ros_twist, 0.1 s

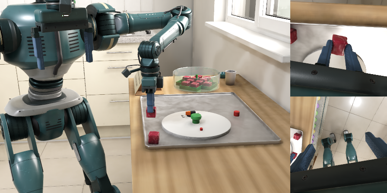R 471 -95 327, 0 0 -100, 0 -100 0, 110. L 299 267 77, 0 0 -100, -75 66 0, 27. Base. Camera 1234 -374 492, -79 52 -31, 56 83 -2

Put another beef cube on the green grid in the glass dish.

right_twist: {linear: {x: 0.000, y: 0.000, z: 0.000}, angular: {x: 0.00, y: 0.00, z: 0.00}}
right_gripper: {position: 0.110}
left_twist: {linear: {x: -0.001, y: 0.001, z: 0.070}, angular: {x: 0.00, y: 0.00, z: 0.00}}
left_gripper: {position: 0.027}
cmd_vel: {linear: {x: 0.000, y: 0.000}, angular: {z: 0.00}}
